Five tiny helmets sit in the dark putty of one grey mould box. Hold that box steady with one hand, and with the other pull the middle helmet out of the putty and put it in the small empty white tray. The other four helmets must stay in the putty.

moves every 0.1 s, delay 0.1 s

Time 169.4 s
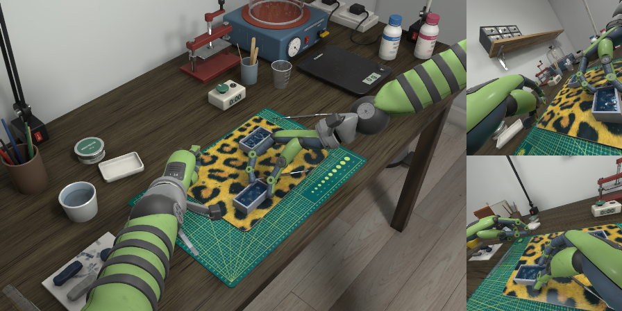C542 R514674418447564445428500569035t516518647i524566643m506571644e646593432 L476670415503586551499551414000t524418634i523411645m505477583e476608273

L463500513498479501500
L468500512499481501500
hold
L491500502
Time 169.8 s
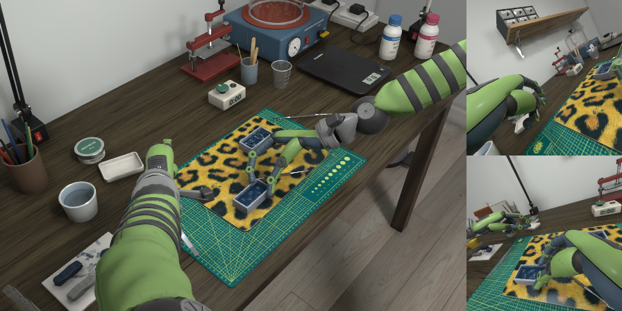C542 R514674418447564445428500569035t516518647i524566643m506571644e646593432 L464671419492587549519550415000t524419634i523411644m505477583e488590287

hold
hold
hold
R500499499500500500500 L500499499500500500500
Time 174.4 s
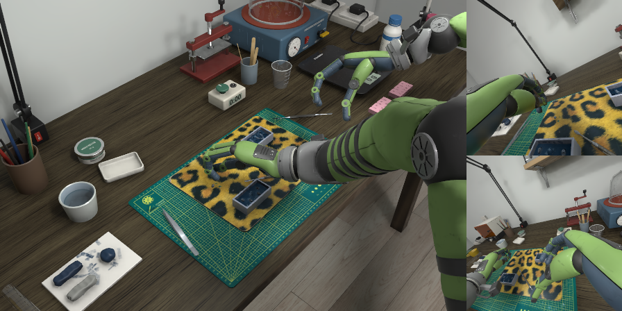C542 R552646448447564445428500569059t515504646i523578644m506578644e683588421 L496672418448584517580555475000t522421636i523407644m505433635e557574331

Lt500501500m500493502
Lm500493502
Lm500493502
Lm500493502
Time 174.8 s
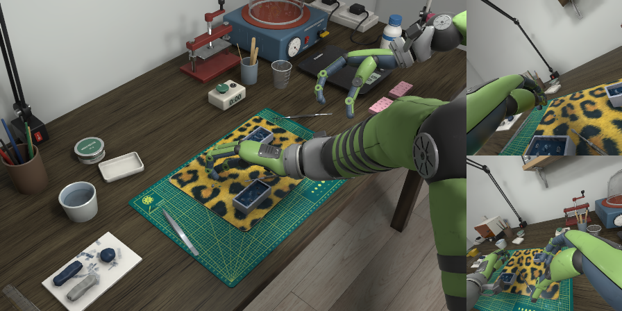C542 R553646449447564445428500569059t515504646i523578644m506578644e684588421 L497672418447584514581555479000t522422636i523407644m505425638e558576333

Lm500493501
Lm500493501
Lm500493501
L499499498m500493501
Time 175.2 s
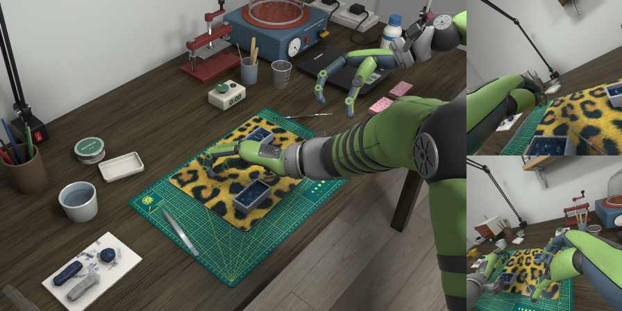C542 R553646449447564445428500569059t515504646i523578644m506578644e684588421 L497672418447584514581555479000t522422636i523407644m505416640e558576333

Lm500493501
Lm500493501
Lm500493501
Lm500493500
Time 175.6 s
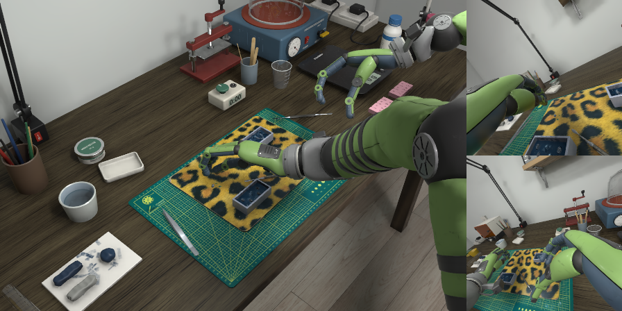C542 R553646449447564445428500569059t515504646i523578644m506578644e684588421 L497672418447584514581555479000t522422636i523407644m505406642e557575332

Lm500493500
Lm500493500
L500503499m500493500
L500508499m500493499
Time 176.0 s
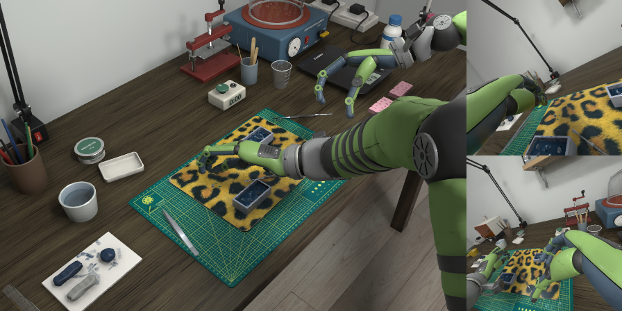C542 R553646449447564445428500569059t515504646i523578644m506578644e684588421 L497672418447584514581555479005t522422636i523407644m505397642e557575332

L500512499m500492499
L500514499m500493499
L500514499t500501501
L499513499m500497500
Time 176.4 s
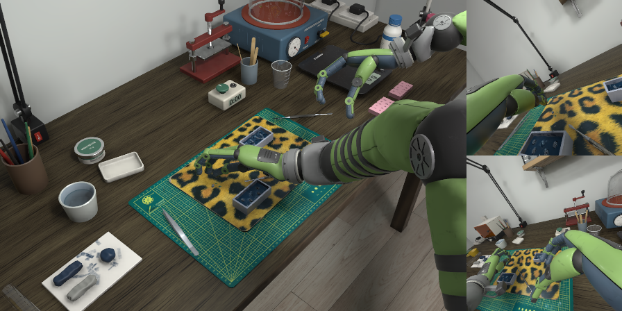C542 R553646449447564445428500569059t515504646i523578644m506578644e684588421 L497675418447584514581555479010t522422636i523407644m505387641e557577334

L499508499t500500501
Lm500498501
L500501499m500498501
Lt500498499m500498501
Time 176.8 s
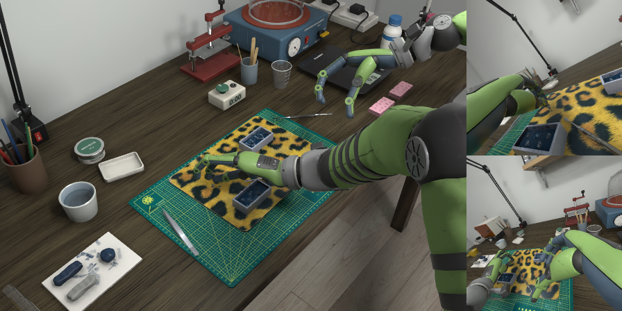C542 R553646449447564445428500569059t515504646i523578644m506578644e684588421 L496679418447584514581555479012t522422637i523407644m505384642e557579336

Lt501497498m500497500
Lm500497500
Lm500497500
Lt500498499
Lm500498500
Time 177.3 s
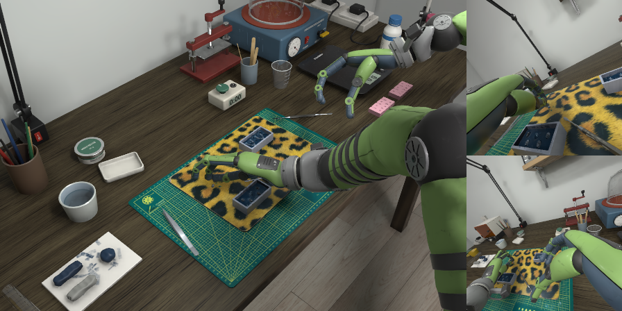C542 R553646449447564445428500569059t515504646i523578644m506578644e684588421 L496679418447584514581555479011t523419634i523407644m505379643e557580336

Lm500498500
Lm500498500
Lt500501500m500498500
hold
Lt501500500m500498500
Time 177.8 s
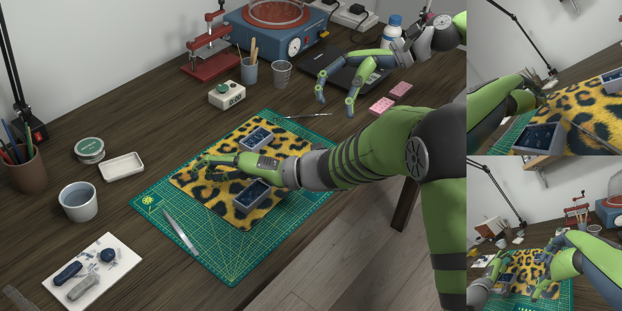C542 R553646449447564445428500569059t515504646i523578644m506578644e684588421 L496679418447584514581555479011t523418634i523407644m505376643e557579336

Lt500498499
Lm500498500
Lt500499500
Lm500498500
Lt500501501
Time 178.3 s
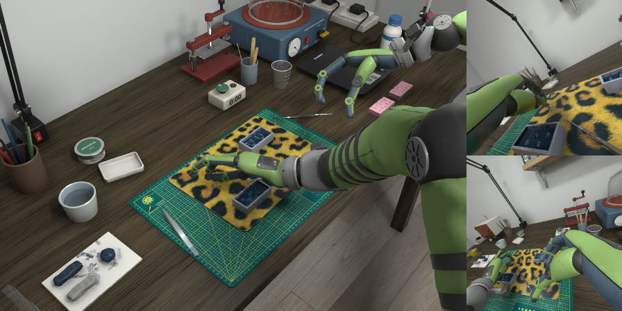C542 R553646449447564445428500569059t515504646i523578644m506578644e684588421 L496679418447584514581555479012t523417633i523407644m505374643e557579336

Lt500502501m500498500
Li500497500
hold
Lt500499500
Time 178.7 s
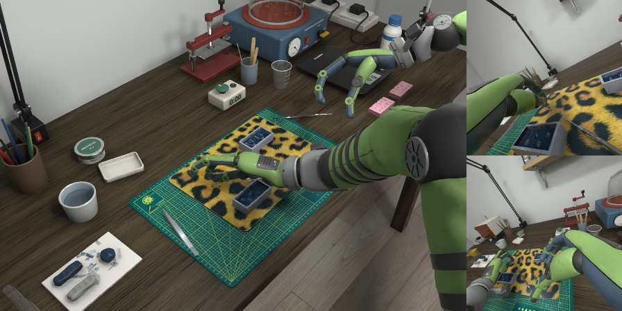C542 R553646449447564445428500569059t515504646i523578644m506578644e684588421 L496679418447584514581555479015t523419634i523405644m505372643e557579336

hold
Lt500499500
Lt500501501
Lt500501501
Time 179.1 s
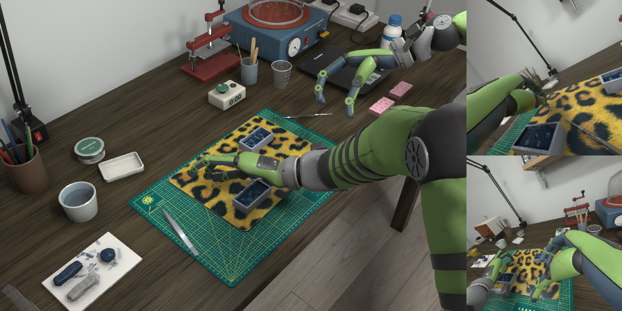C542 R553646449447564445428500569059t515504646i523578644m506578644e684588421 L496679418447584514581555479015t523418634i523404644m505372643e557579336

hold
hold
Lt500501500
Lt499500500
Lt500499499
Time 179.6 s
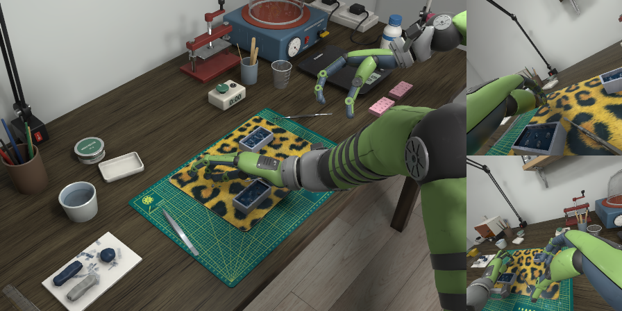C542 R553646449447564445428500569059t515504646i523578644m506578644e684588421 L496679418447584514581555479016t523419635i523404644m505372643e557579336

Lt500498499
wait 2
L501502498500500502500
L501506498501500504500
L502509498501500505500
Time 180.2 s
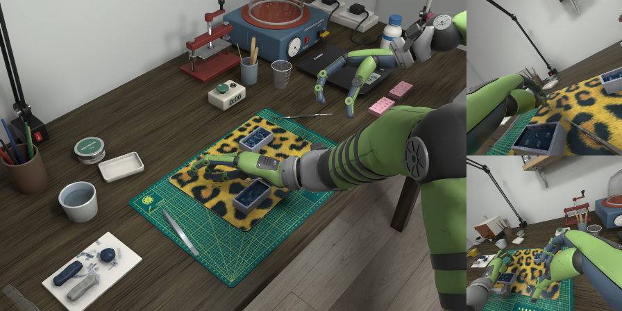C542 R553646449447564445428500569059t515504646i523578644m506578644e684588421 L496679418447584514581555479015t523417634i523404644m505372643e557580336

L502509499502500506500
L502508498
L501506498
L499504498
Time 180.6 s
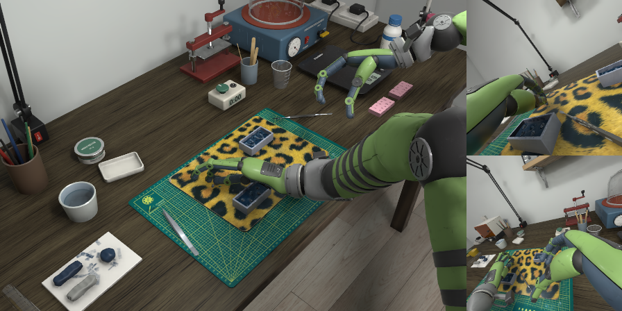C542 R553646449447564445428500569059t515504646i523578644m506578644e684588421 L497683418442580515577560480015t523417634i523404644m505372643e560583339

L499503499
L499503499
L500502499
hold
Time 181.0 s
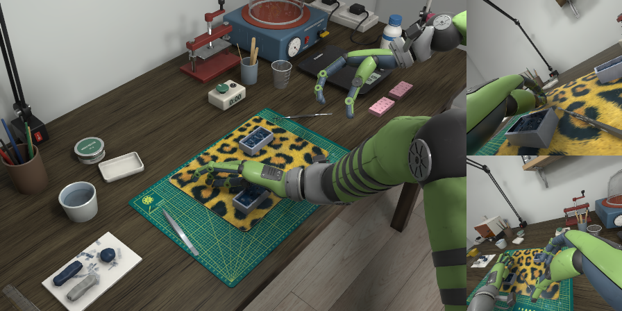C542 R553646449447564445428500569059t515504646i523578644m506578644e684588421 L497684418442580515577560480015t523417634i523404644m505372643e560584340

hold
hold
Li500505500
hold
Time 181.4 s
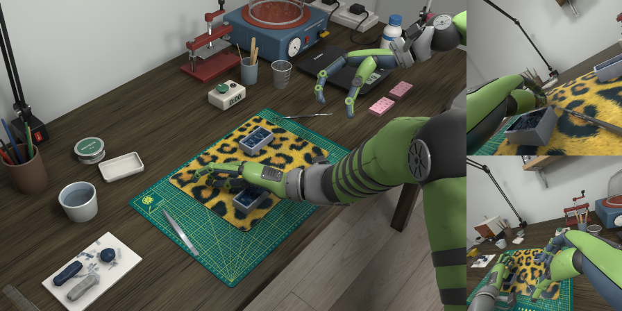C542 R553646449447564445428500569059t515504646i523578644m506578644e684588421 L497685418442580515577560480015t523417634i523404644m505372643e560584340

L500499499i500505500
Li501505500
Lt501499499
Lt501498499
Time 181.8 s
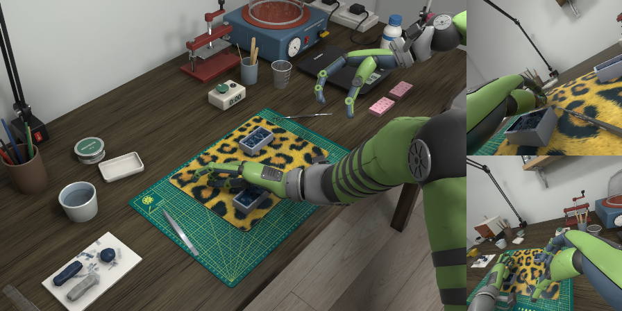C542 R553646449447564445428500569059t515504646i523578644m506578644e684588421 L497684418442580516577560480013t523418634i524408644m505372643e560584340

Lt501497498
Lt501496497
Lt500499499
Lt499498499
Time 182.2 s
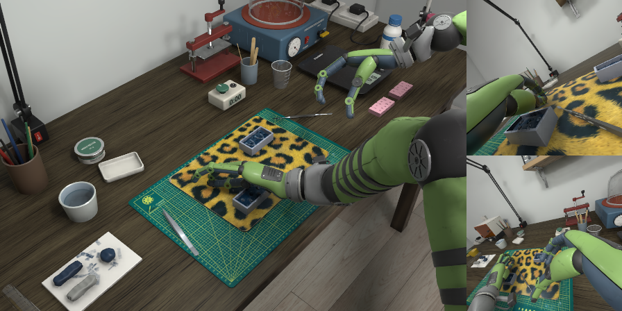C542 R553646449447564445428500569059t515504646i523578644m506578644e684588421 L497684418442580516577560480012t524416633i524407644m505372643e560584340

Lt499499499
Lt499499499
Lt500500501
Lt501499500
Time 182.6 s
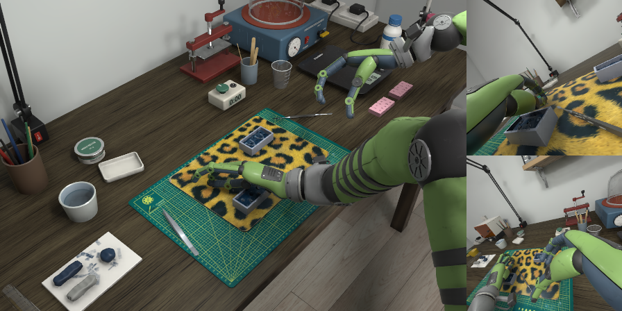C542 R553646449447564445428500569059t515504646i523578644m506578644e684588421 L497684418442580516577561480012t523417633i524407644m505372643e560584340

Li500499500
Lt501499500i500497500
Lt500501501i500495500
Lt499503501
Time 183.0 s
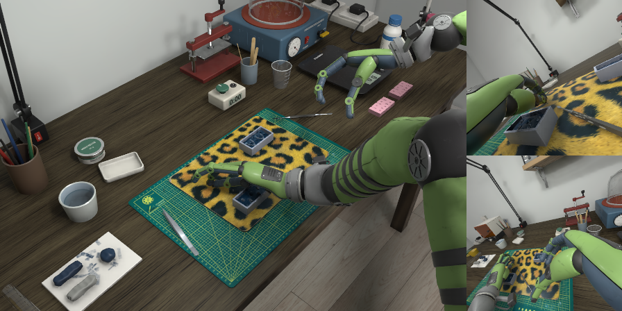C542 R553646449447564445428500569059t515504646i523578644m506578644e684588421 L497685418442580516577560480013t524416633i524405644m505372643e560584340

Li499499500
Lt499500500
Lt500499500
hold
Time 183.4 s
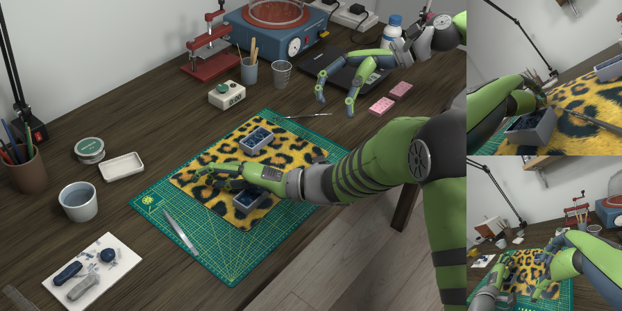C542 R553646449447564445428500569059t515504646i523578644m506578644e684588421 L497685418442580515577560480016t523418634i523403644m505372643e560584340

hold
Lt500501500
hold
Lt500501500
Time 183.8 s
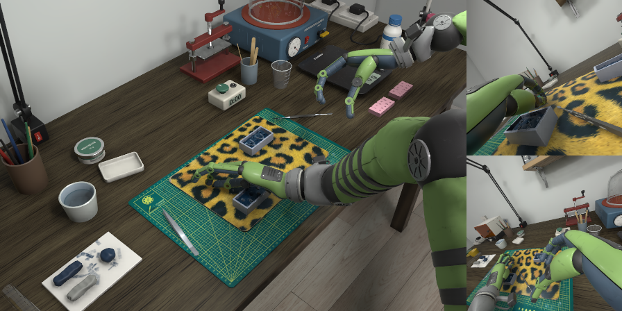C542 R553646449447564445428500569059t515504646i523578644m506578644e684588421 L497685418442580516577560480015t523418634i523403644m505372643e560584340

Lt501498499
Lt500499500
hold
L500498499500500499500
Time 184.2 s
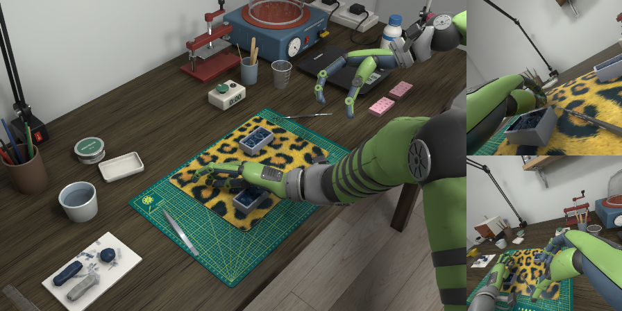C542 R553646449447564445428500569059t515504646i523578644m506578644e684588421 L497685418442580516577560480015t523417634i523403644m505372643e560584340

L500497499500500498500t500502501
L500495499499500497500
L500495499499500497500t500501501
L500495499499501497500t500499500
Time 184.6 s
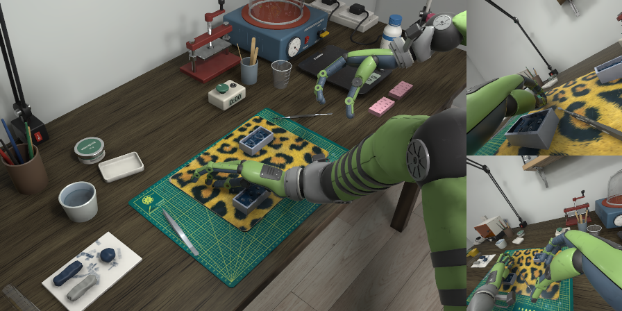C542 R553646449447564445428500569059t515504646i523578644m506578644e684588421 L497684418443581515578559479017t523419635i523403644m505372643e560584339

Lt500499500
Lt500501500
Lt500501500
Lt500499500
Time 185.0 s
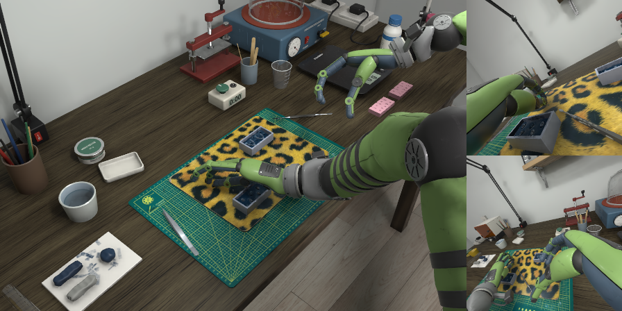C542 R553646449447564445428500569059t515504646i523578644m506578644e684588421 L497683418445582515580557478017t523419634i523403644m505372643e558582338

Lt500498499
hold
Lt500500501
Lt500500501
hold
Lt500501501
Lt500500501
hold
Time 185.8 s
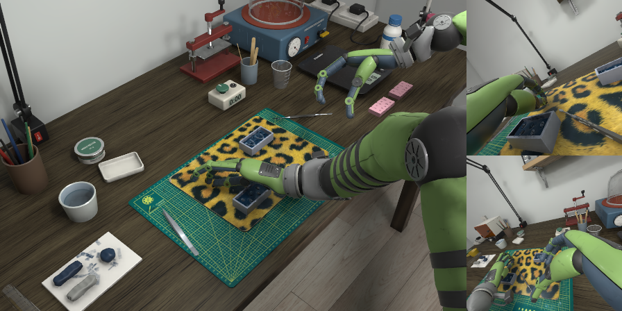C542 R553646449447564445428500569059t515504646i523578644m506578644e684588421 L497683418445582515580557478015t523418634i523403644m505372643e558582338

Lt500501500
hold
Lt500501500
Lt500498499
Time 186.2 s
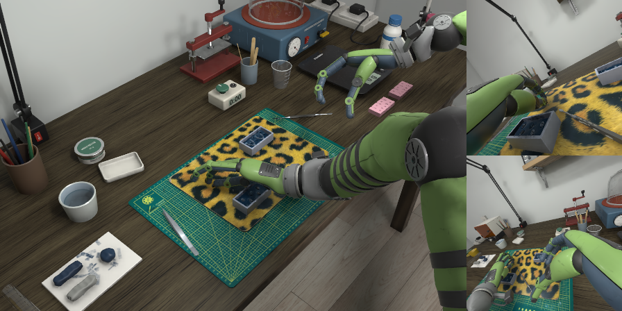C542 R553646449447564445428500569059t515504646i523578644m506578644e684588421 L497683418445582515580557478017t523419634i523403644m505372643e558582338

Lt501497499
hold
Lt500500501
Lt499502501
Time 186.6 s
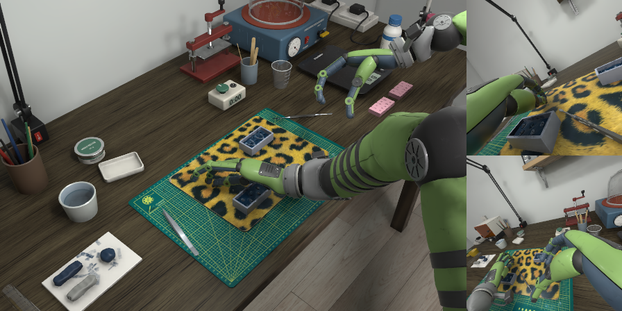C542 R553646449447564445428500569059t515504646i523578644m506578644e684588421 L497683418445582515580557478015t524417634i523403644m505372643e558582338

Lt499503502
L500500499t499503502
L500501499
L500502499t501500500
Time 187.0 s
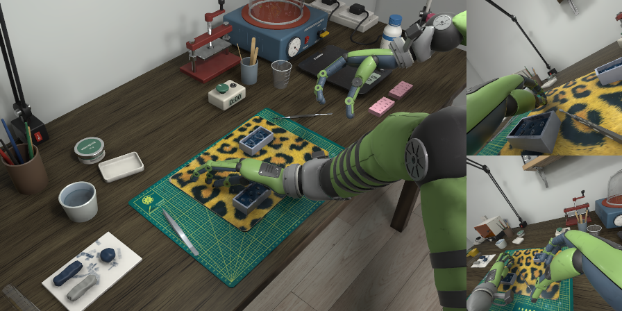C542 R553646449447564445428500569059t515504646i523578644m506578644e684588421 L497683418445582515580557478018t523420635i523403644m505372643e558582338

Lt500499499
Lt501497498
Lt500497498
hold
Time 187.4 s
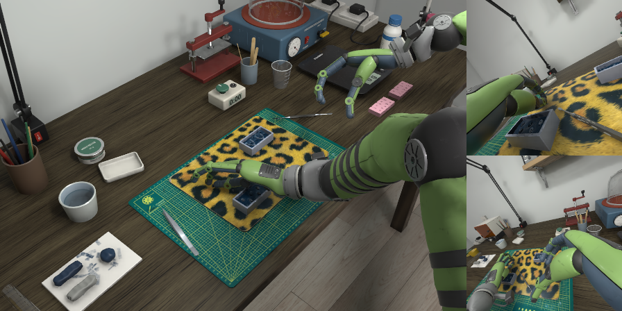C542 R553646449447564445428500569059t515504646i523578644m506578644e684588421 L497684418445582515580557478017t523419635i523403644m505372643e558583338

Lt500499500
hold
Lt500501501i500507500
Lt500502501
hold
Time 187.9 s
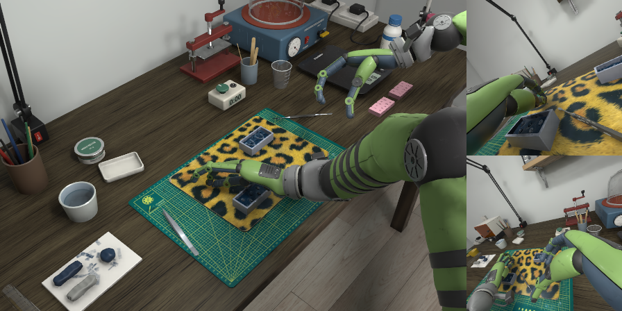C542 R553646449447564445428500569059t515504646i523578644m506578644e684588421 L497684418445582515580557478013t523418634i523407644m505372643e558583338

Li499504500
Lt501498499i499505500
Lt501495497i499507500
Lt501494496i499507500
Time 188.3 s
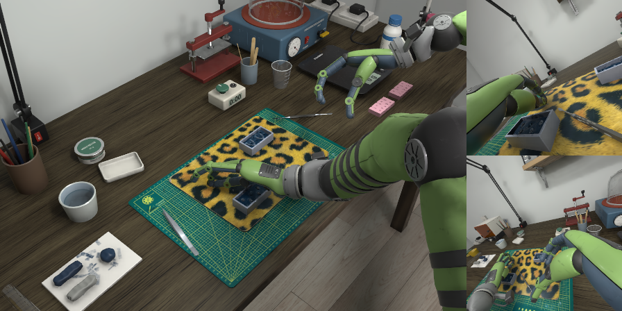C542 R553646449447564445428500569059t515504646i523578644m506578644e684588421 L497684418445582515579557479013t523419635i523409644m505372643e559583338

Lt501494496i500508500
Lt501493496
hold
hold
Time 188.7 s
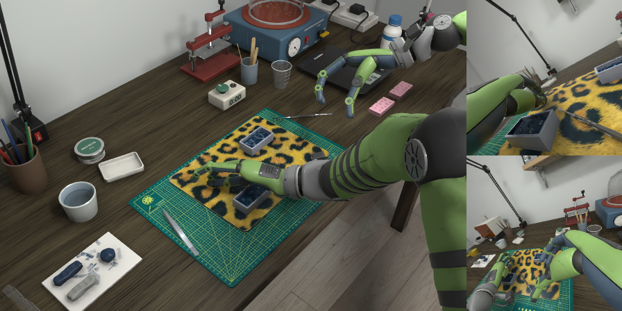C542 R553646449447564445428500569059t515504646i523578644m506578644e684588421 L497684418445582515579557479012t523417633i523409644m505372643e558583338

Lt499504502i500502500
Lt499505503i499503500
L500498499t499505503i499504500
L500497499t500501501i499505500
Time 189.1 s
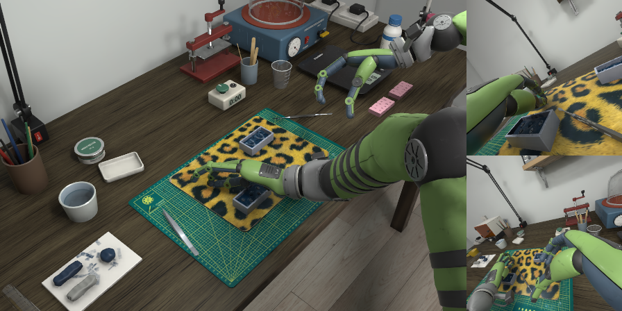C542 R553646449447564445428500569059t515504646i523578644m506578644e684588421 L497684418445582515579557479014t523420635i523409644m505372643e559583338

L500496498
L500496498i500504499
L500496499t500501500i501502499
L500496499t500498499i501498500
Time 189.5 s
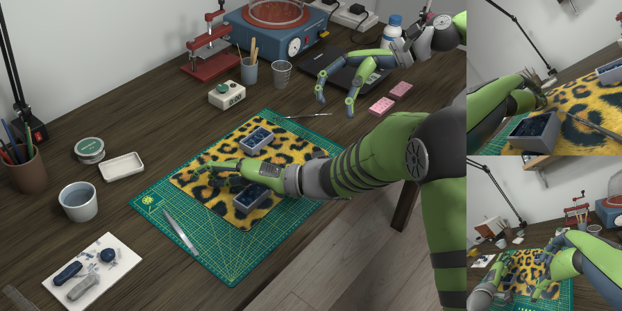C542 R553646449447564445428500569059t515504646i523578644m506578644e684588421 L497683418445582515579557478014t523421636i523412644m505372643e558582338

L500496499t501497498
hold
Lt500499499
Lt500498499
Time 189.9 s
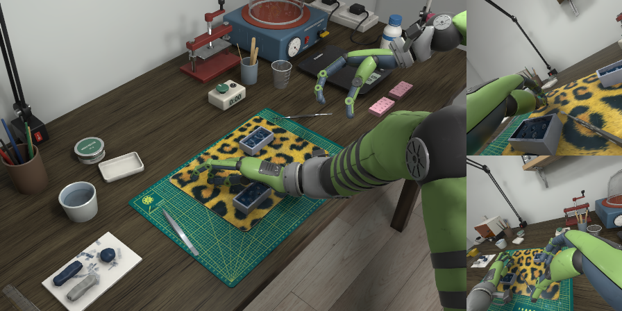C542 R553646449447564445428500569059t515504646i523578644m506578644e684588421 L497682418445582515580557478014t523419634i524409644m505372643e558581337

Lt500496498i500494500
hold
Lt500498499i499495500
Lt500501500
Lt500501501i500499500
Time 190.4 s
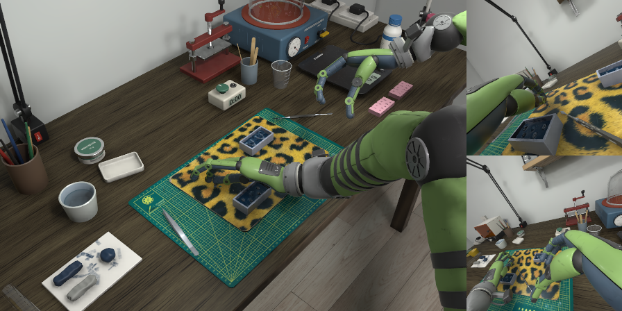C542 R553646449447564445428500569059t515504646i523578644m506578644e684588421 L497682418445582515580557478013t523416633i523403644m505372643e558581337

hold
Lt500499500
Lt501500500
Lt500501500
Lt500501500
Lt500499500
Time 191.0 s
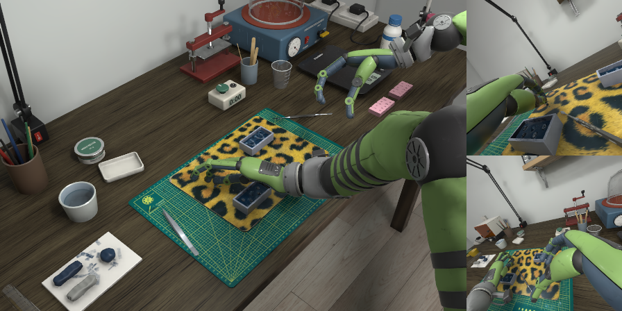C542 R553646449447564445428500569059t515504646i523578644m506578644e684588421 L497682418445582515580557478015t524417633i523402644m505372643e558581337

Lt500498499
hold
Lt500500501
Lt500500501
L502499499500500499500
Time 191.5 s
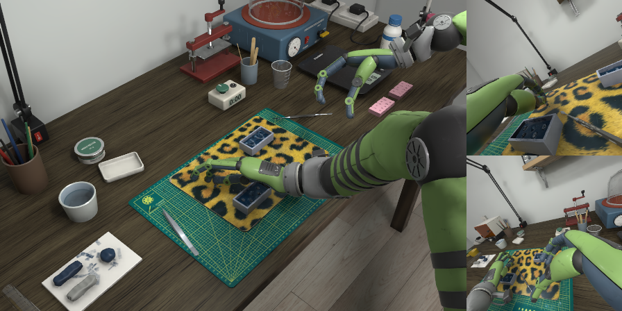C542 R553646449447564445428500569059t515504646i523578644m506578644e684588421 L497682418445582515580557478014t524416632i523402644m505372643e558581337

L504499498500500498500
L505500498
L505502497
L503503498
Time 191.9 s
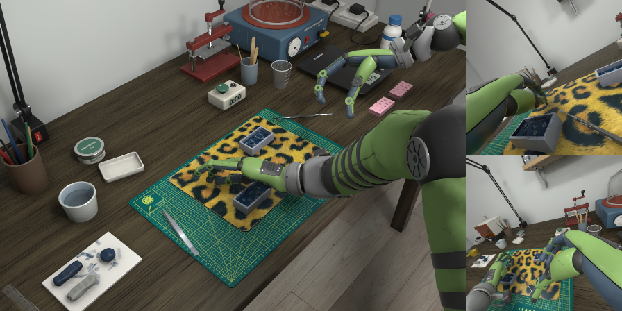C542 R553646449447564445428500569059t515504646i523578644m506578644e684588421 L498682417447583515580555478014t524416633i523402644m505372643e558581337

L502504498
L500504499
L499503499
L499502499
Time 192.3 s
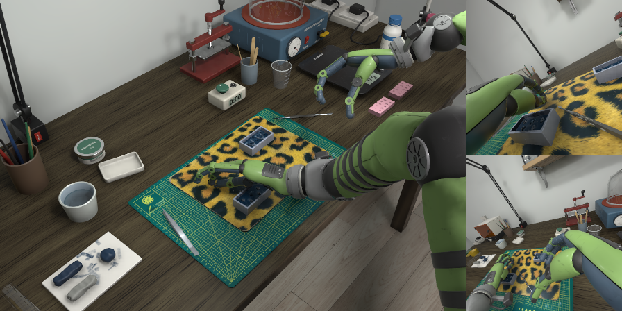C542 R553646449447564445428500569059t515504646i523578644m506578644e684588421 L499684417447583515581555478014t524416633i523402644m505372643e559581337

hold
L499500499
hold
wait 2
Li500503500
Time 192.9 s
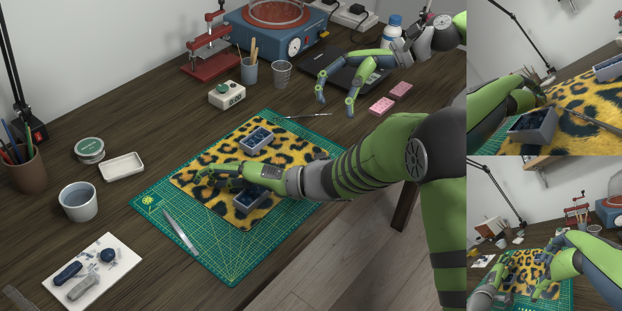C542 R553646449447564445428500569059t515504646i523578644m506578644e684588421 L498684417447583515581555478014t524416633i523402644m505372643e558582338

hold
hold
hold
Li500502500
